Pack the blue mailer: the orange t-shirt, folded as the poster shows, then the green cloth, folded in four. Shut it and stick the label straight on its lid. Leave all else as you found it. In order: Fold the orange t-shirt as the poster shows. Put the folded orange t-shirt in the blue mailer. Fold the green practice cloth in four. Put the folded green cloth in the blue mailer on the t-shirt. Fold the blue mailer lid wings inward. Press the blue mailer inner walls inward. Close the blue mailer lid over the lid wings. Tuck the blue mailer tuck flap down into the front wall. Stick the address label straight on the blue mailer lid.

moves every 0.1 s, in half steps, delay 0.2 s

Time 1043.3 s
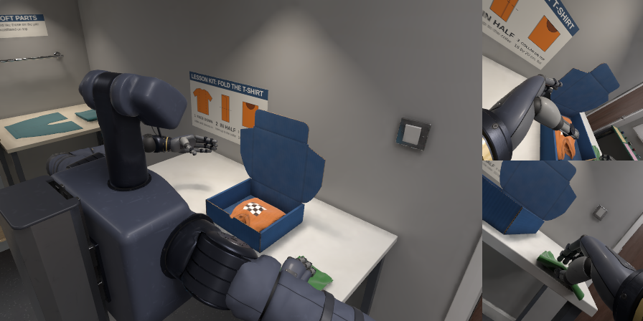C527 R543678421538572558539430560013t515533624i521560626m504561625r487560622l472562610e567630325 L468629532581510442442501418096t515513623i521394624m504393625r487393622l473399604e357627485

R499504496t500505500i500494500m500495500r500494500l500494500
R499504496t500505500i500494500m500495500r500494500l500494500
Rt500505500i500493499m500495500r500494500l501494499
Rt500505500i500493499m500494500r500494500l501494499
Rt500506500m500494500
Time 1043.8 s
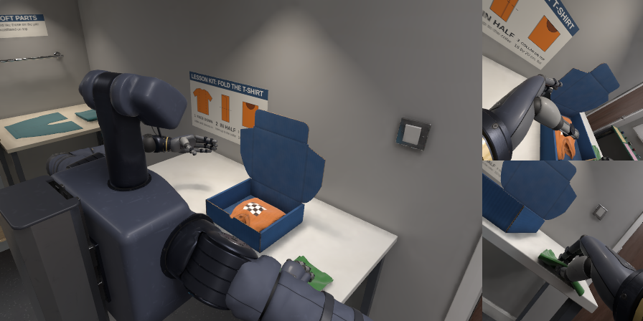C527 R542679420538572558539430560000t515538625i521553626m504553626r487552622l472553610e567630325 L468629531581510442442501418096t515513623i521394624m504393625r487393622l473399604e357627485

Rt500508499m500494499
Rt502516495i499491497m501496498
Rt503530487i498483493m501493495
Rt505539479i497477489m501490493r500499500
hold
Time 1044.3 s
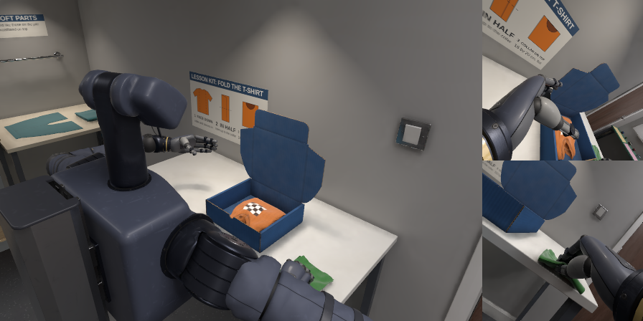C527 R542679420538572558539430560000t514539626i521552626m504550626r487548622l473549609e567630325 L468629532581510442442501418096t515513623i521394624m504393625r487393622l473399604e357627485

hold
Rm503491495
hold
hold
hold
hold
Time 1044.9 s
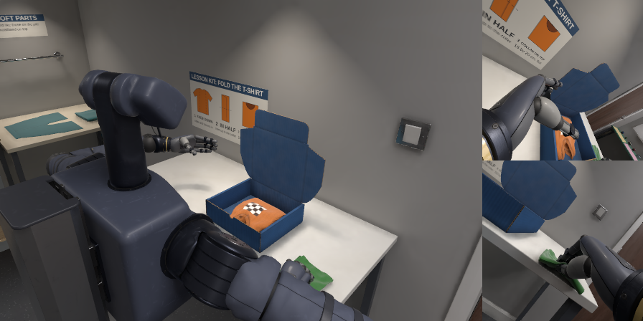C527 R542679420538572558539430560000t515541625i522552626m503549625r487547622l473549609e567630325 L468629532581510442442501418096t515513623i521394624m504393625r487393622l473399604e357627485

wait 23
R505490506499500501500
R509480510496500504500
R511474512494500505500
R513472515493500504500
R518472516493500504500
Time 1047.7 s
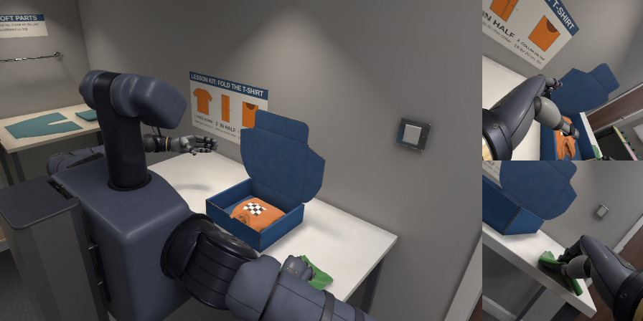C527 R544676422536574556541433562000t515541625i522552626m503549625r487547622l473549609e568628324 L468629532581510442442501418096t515513623i521394624m504393625r487393622l473399604e357627485

R519470518493500504500
R519468521
R521468524497498503500
R526468525496498504500
R527466527e509472510
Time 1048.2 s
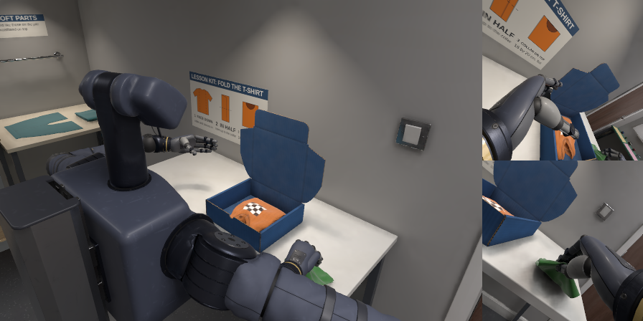C527 R549668428534579552542438566000t515541625i522552626m503549625r487547622l473549609e569622324 L468629532581510442442501418096t515513623i521394624m504393625r487393622l473399604e357627485

R527466530497500503500
R528464531496498501500
R525462531496498501500
R523460528497500503500
R517452531499500501500
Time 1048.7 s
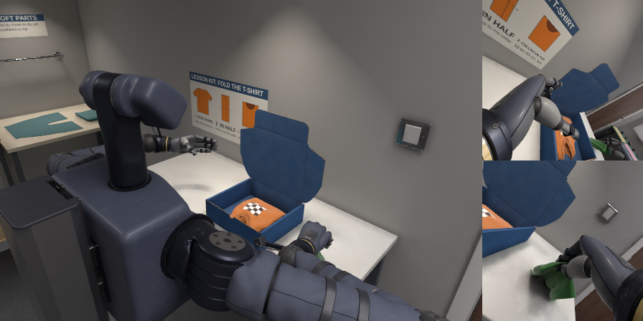C527 R557658436531581549543442569000t515541625i522552626m503549625r487547622l473549609e572615327 L468629532581510442442501418096t515513623i521394624m504393625r487393622l473399604e357627485

R512446535500498500500
R505444538
R501444543e512474543
R496450544
R489460542500498500500
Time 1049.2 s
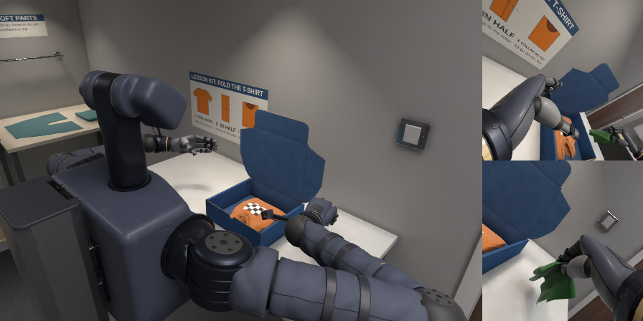C527 R559644446530582549543443570000t515541625i522552626m503549625r487547622l473549609e574609335 L468629531581510442442501418096t515513623i521394624m504393625r487393622l473399604e357627485

R485472540
R481484539501498499500
R474490540
R467492544501500499500e502498565
R462494548501500499500e498494575
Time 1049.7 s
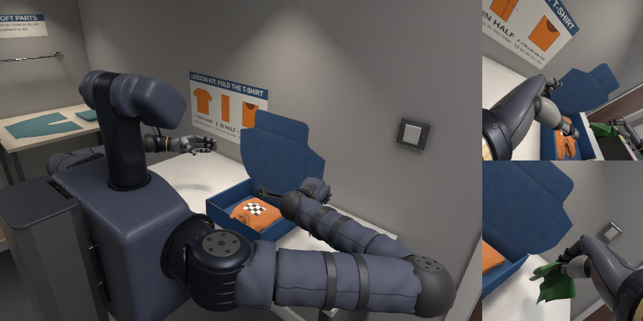C527 R554637457530582550541442570000t515541625i522552626m503549625r487547622l473549609e576607349 L468629531581510442442501418096t515513623i521394624m504393625r487393622l473399604e357627485

R459496550e495500575
R458496552501498499500e491502573
R456496550e485504576
R456498550503500500500e482502576
R456498550503500500500
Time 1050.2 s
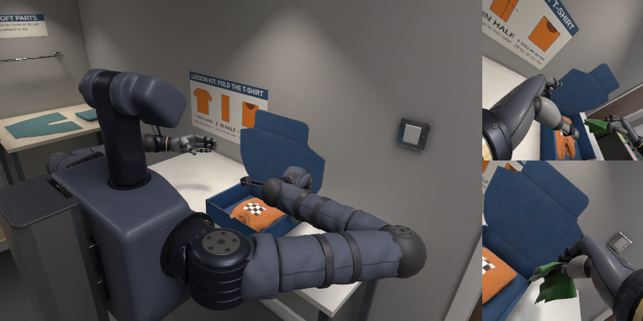C527 R543636471530581551540441570000t515541625i522552626m503549625r487547622l473549609e574607370 L468629531581510442442501418096t515513623i521394624m504393625r487393622l473399604e357627485

R459498548501498499500
R462498545
R462502545501500499500
R461504546e469500561
R459506548503500500500
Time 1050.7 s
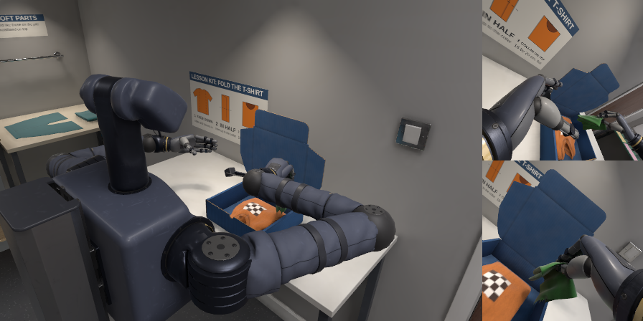C527 R532635485530580552540440569000t515541625i522552626m503549625r487547622l473549609e568608388 L468629531581510442442501418096t515513623i521394624m504393625r487393622l473399604e356627486

R462508545
R467512538
R471512534501500499500
R479512527e479506527
R485514519e485502519
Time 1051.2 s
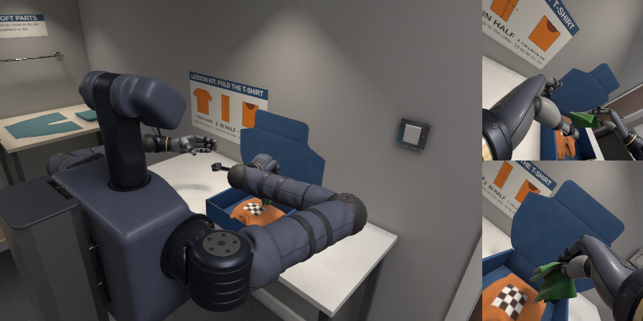C527 R522638497531579553539439569000t515541625i522552626m503549625r487547622l473549609e559611401 L468629532581510442442501418096t515513623i521394624m504393625r487393622l473399604e357627485

R492518510
R497520506
R501524504
R501528501
R501518501
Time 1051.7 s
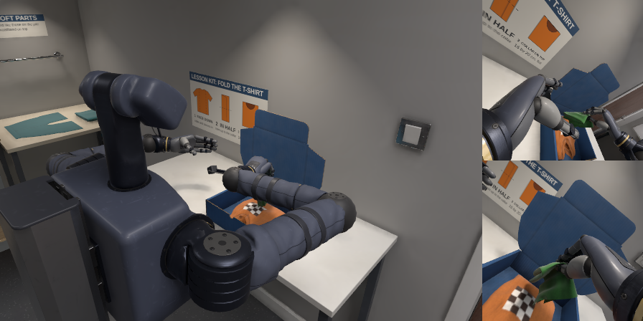C527 R520643500531579553539439568000t515541625i522552626m503549625r487547622l473549609e557613404 L468629532581510442442501418096t515513623i521394624m504393625r487393622l473399604e357627485

hold
hold
hold
hold
hold
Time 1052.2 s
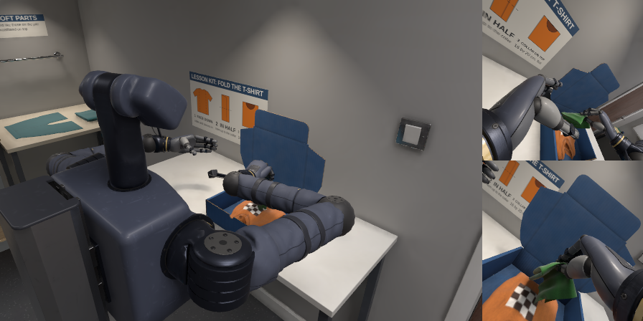C527 R520646501531579553539439568000t515541625i522552626m503549625r487547622l473549609e556615404 L468629532581510442442501418096t515513623i521394624m504393625r487393622l473399604e357627485

hold
hold
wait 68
R504496499
R509492498500502500500
R511490498
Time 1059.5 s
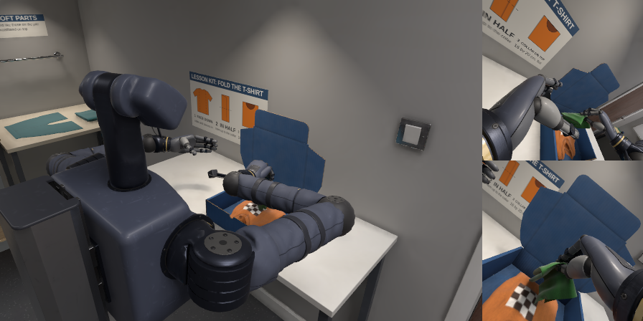C527 R521646501531579553539439568000t515541625i522552626m503549625r487547622l473549609e557615404 L468629532581510442442501418096t515513623i521394624m504393625r487393622l473399604e357627485

R513490499500502500500
R516490499500502500500
R517492498500504500500e506490495
R517496498e504488496
R520498498500504500500
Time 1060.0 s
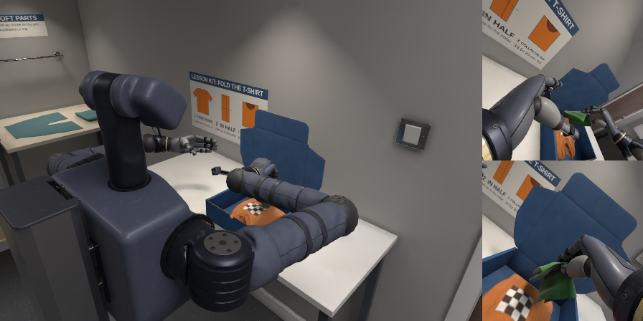C527 R525643500532579552541439567000t515541625i522552626m503549625r487547622l473549609e558613402 L468629532581510442442501418096t515513623i521394624m504393625r487393622l473399604e357627486

R526502496
R527504494500504500500
R523506495500504500500
R517508498500504500500
R509516498
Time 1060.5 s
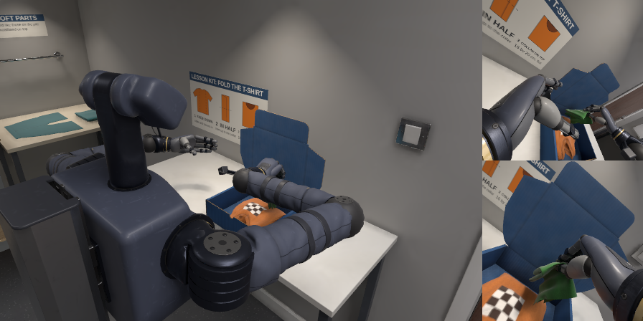C527 R531644499534579551543439566000t515541625i522552626m503549625r487547622l473549609e560613400 L468629532581510442442501418096t515513623i521394624m504393625r487393622l473399604e357627485

R499524499
R492522497
R486516494
R479512492
R472510490e491504511
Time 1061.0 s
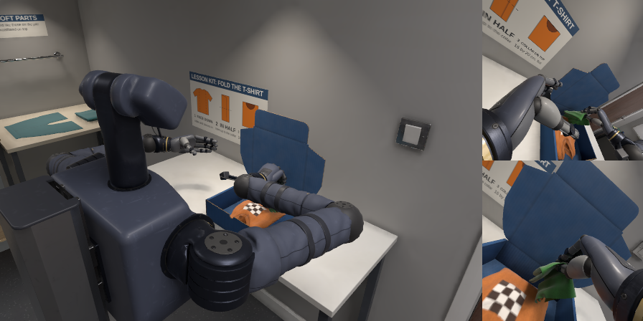C527 R530649498534579551544439566000t515541625i522552626m503549625r487547622l473549609e559616400 L468629532581510442442501418096t515513623i521394624m504393625r487393622l473399604e357627485

R471512489e491504511
R474512489e491506511
R476514492499500501500
R476514492497500503500
R476514492497500503500
